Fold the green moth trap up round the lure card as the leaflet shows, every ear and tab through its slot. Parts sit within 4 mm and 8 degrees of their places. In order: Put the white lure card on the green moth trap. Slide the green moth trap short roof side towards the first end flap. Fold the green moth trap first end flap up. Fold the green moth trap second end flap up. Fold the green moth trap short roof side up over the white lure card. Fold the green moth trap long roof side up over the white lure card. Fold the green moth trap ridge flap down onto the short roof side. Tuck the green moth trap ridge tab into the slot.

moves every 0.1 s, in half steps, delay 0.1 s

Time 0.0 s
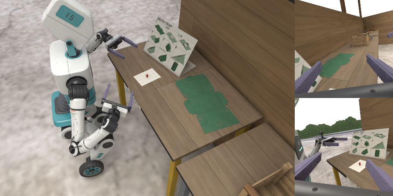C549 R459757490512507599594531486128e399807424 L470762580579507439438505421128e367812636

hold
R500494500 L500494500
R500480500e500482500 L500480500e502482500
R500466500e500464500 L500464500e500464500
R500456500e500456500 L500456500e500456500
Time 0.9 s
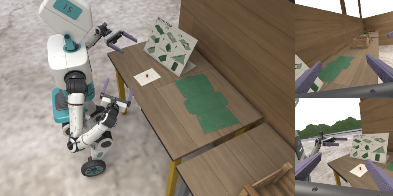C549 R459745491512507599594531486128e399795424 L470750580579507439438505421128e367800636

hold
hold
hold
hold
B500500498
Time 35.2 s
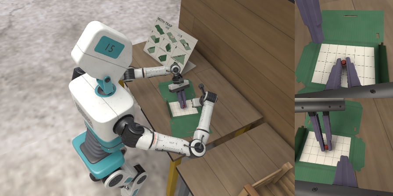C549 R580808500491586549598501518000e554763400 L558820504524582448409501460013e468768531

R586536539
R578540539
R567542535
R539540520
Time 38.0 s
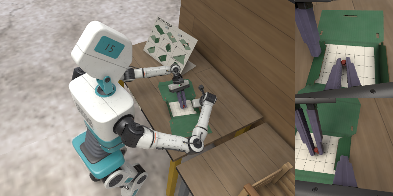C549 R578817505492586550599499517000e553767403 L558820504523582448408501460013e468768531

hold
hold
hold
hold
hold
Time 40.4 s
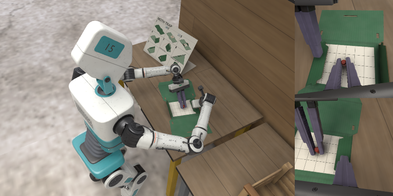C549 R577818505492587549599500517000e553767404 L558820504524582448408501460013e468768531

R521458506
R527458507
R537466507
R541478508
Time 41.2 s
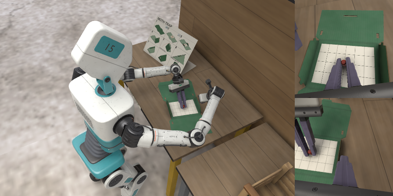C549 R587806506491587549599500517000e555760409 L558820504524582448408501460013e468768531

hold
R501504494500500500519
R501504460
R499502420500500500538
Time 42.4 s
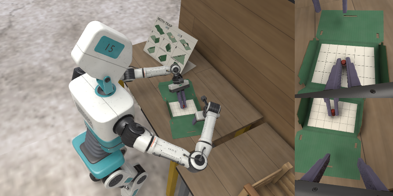C549 R576812463496596529599499517085e551757374 L558820504523582448408501460013e468768531

R463530414468500496500
R469530425468500496500
R482532456474500497500
R492534488482500499500
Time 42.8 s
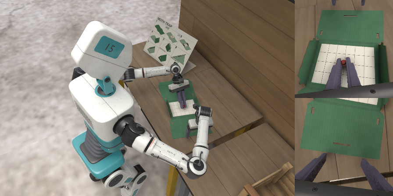C549 R568818446500600506599499517100e550756370 L558820504523582448408501460013e468768531

R498526502490500500500
R501512504
R504506503
hold
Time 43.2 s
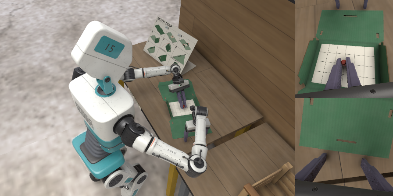C549 R567822445500600500599500517100e550758372 L558820504524582448408501460013e468768531

hold
R498504510
R494504519
R494504519
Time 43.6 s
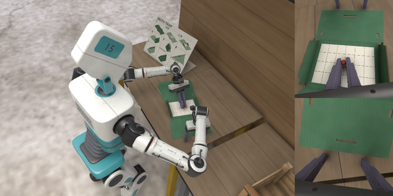C549 R567822446500600500599500517100e551759374 L558820504524582448408501460013e468768531

R497502516
R500500508
R500494508506500501500
R500486508516500503500
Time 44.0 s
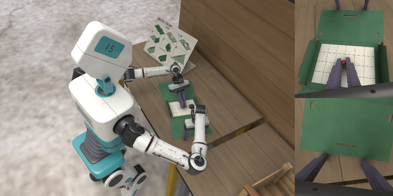C549 R566822448500600499599500517100e551759375 L558820504524582448408501460013e468768531

R500478510524500504500
R500470512528500505500
R500464510531500506500
R499456514535500507500
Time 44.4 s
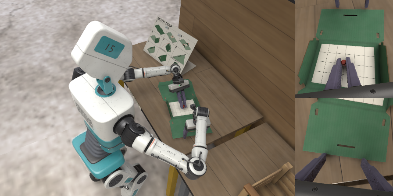C549 R566816450497599517599500517100e548755364 L558820504523582448408501460013e468768531

R498452520535500507500
R497454528535500507500
R497456536535500507500
R495458548535500507500
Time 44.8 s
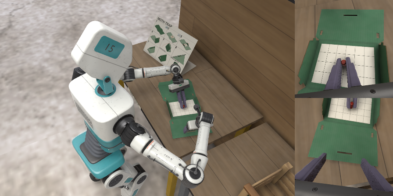C549 R565806454493590543599499517100e543750355 L558820504523582448408501460013e468768531

R493462560535500509500
R489472569535500509500
R489478579533500506500
R488488585529500506500
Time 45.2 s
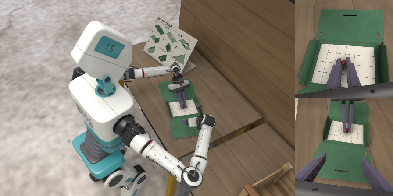C549 R563798468489576565599500517100e543752356 L558820504523582448408501460013e468768531

R488498585528500505500
R487512579526500505500
R489520571522500504500
R491522557514500503500
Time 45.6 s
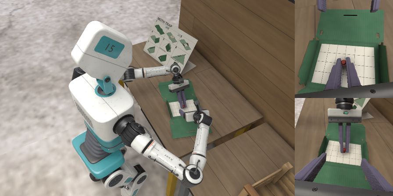C549 R560798486486561578599500517100e545761363 L558820504523582448408501460013e468768531

R494522544
R498520532
R499514524
R499512518
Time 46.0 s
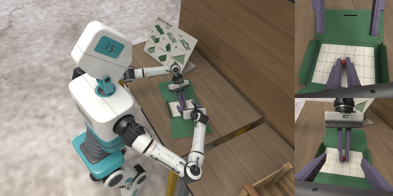C549 R558802495486557581599500517100e546766369 L558820504523582448408501460013e468768531

R499510514
R500510512
R502508511
R503506507
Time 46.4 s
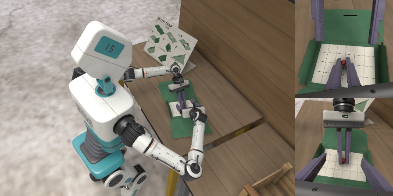C549 R558803498486557581599500517100e547767372 L558820504523582448408501460013e468768531

hold
R502502498
R503500496
R503500496
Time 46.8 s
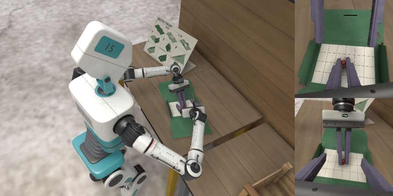C549 R558803498486557581599500517100e546767371 L558820504523582448408501460013e468768531

hold
hold
R507512473486500497500
R512522445472500495500
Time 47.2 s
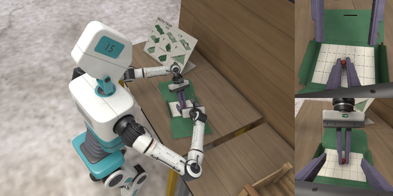C549 R558804497486558580599500517100e547766370 L558820504523582448408501460013e468768531

R514524436467500494500
R514524437466500496500
R514522437466500496500
R514522436467500494500
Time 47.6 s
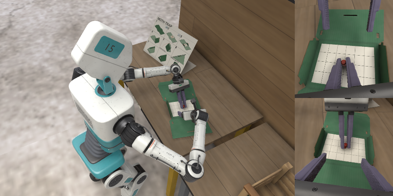C549 R560808483489577563599500517100e548760368 L558820504523582448408501460013e468768531

R514522436467500494500
R514522436466500496500
R515520434468500496500
R515522434469500494500
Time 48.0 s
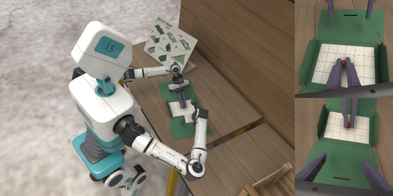C549 R563812468493590543599500517100e548757367 L558820504523582448408501460013e468768531

R514520436467500494500
R514520436466500496500
R514520436466500496500
R513520441469500494500
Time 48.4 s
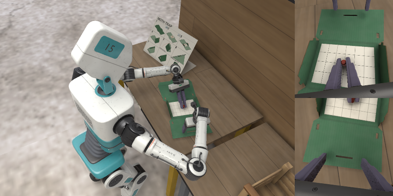C549 R565816453497598519599500517100e549755368 L558820504523582448408501460013e468768531

R509520461474500495500
R506522479482500499500
R503524494488500500500
R502524502492500499500
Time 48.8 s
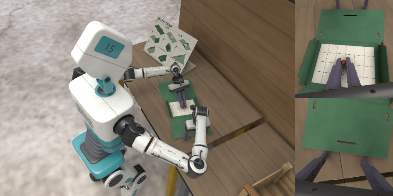C549 R567821446500600503599500517100e551757372 L558820504524582448408501460013e468768531

R501516504
hold
hold
R500506508
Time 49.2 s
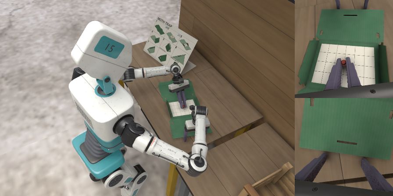C549 R567822446500600500599500517100e551757373 L558820504524582448408501460013e468768531

R500504512
R499504516
R499504516
R500500510506500501500
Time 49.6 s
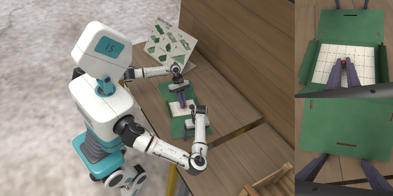C549 R566822448500600499599500517100e552758375 L558820504524582448408501460013e468768531

R500498508514500503500
R500494508522500504500
R500490508528500505500
R500486508531500506500
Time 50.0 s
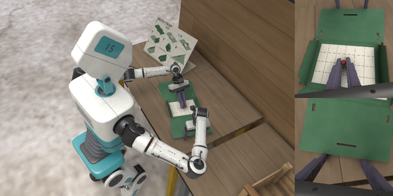C549 R566821448498599513599500517100e549756367 L558820504524582448408501460013e468768531

R500484510531500506500
R500480512531500506500
R500478512528500505500
R500484512516500503500
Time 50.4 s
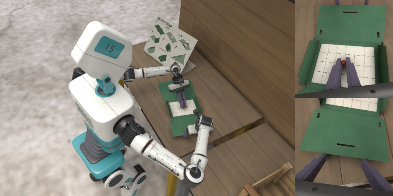C549 R566817449494594534599500517100e543751356 L558820504524582448408501460013e468768531

R500494508506500501500
hold
hold
R500500510516500503500
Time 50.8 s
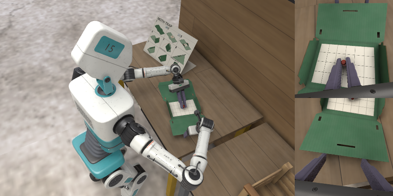C549 R566816449494593536599500517100e543750355 L558820504524582448408501460013e468768531

R497496514529500506500
R499486516533500506500
R499476518529500506500
R499464524524500504500
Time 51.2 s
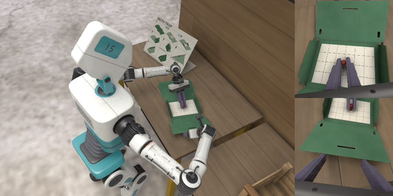C549 R566813452490583556599500517100e538746349 L558820504524582448408501460013e468768531

R499460528518500503500
R500472520
hold
R502502502
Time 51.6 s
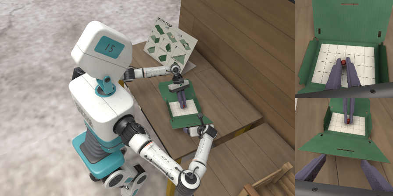C549 R565807456490578562599500517100e538745348 L558820504524582448408501460013e468768531

hold
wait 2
R497478528504500501500
R494454556510500502500
R490452573514500503500
